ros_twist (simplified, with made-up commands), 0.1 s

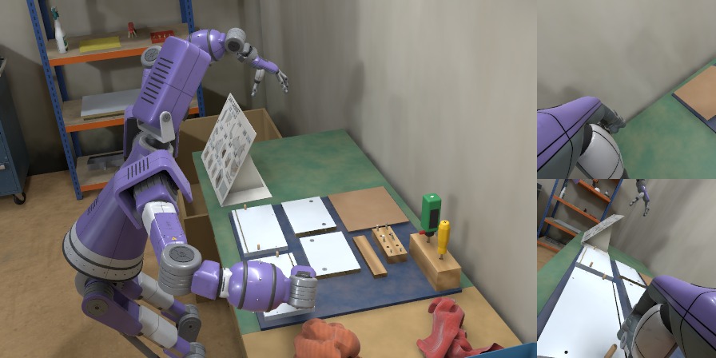R 403 -406 918, 2 34 -94, 33 89 33, 0, tips 21 44 80, 18 48 125, 6 43 75, -10 40 66. L 503 363 1199, 0 0 -100, -100 1 0, 96, tips 15 12 123, 21 -106 124, 4 -106 125, -13 -107 122. Base. Camera 136 -1660 1999, 14 86 -49, 98 -20 -6

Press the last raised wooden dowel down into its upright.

right_twist: {linear: {x: 0.001, y: -0.005, z: -0.003}, angular: {x: 0.00, y: 0.00, z: 0.00}}
right_gripper: {position: 0.000}
right_thumb: {thumb_x: 0.000, thumb_y: 0.000, thumb_z: 0.000}
right_index: {index_x: 0.000, index_y: 0.000, index_z: 0.000}
right_middle: {middle_x: 0.000, middle_y: 0.000, middle_z: 0.000}
right_ring: {ring_x: 0.000, ring_y: 0.000, ring_z: 0.000}
left_twist: {linear: {x: 0.000, y: 0.000, z: 0.000}, angular: {x: 0.00, y: 0.00, z: 0.00}}
left_gripper: {position: 0.096}
left_thumb: {thumb_x: 0.000, thumb_y: 0.000, thumb_z: 0.000}
left_index: {index_x: 0.000, index_y: 0.000, index_z: 0.000}
left_middle: {middle_x: 0.000, middle_y: 0.000, middle_z: 0.000}
left_ring: {ring_x: 0.000, ring_y: 0.000, ring_z: 0.000}
cmd_vel: {linear: {x: 0.000, y: 0.000}, angular: {z: 0.00}}
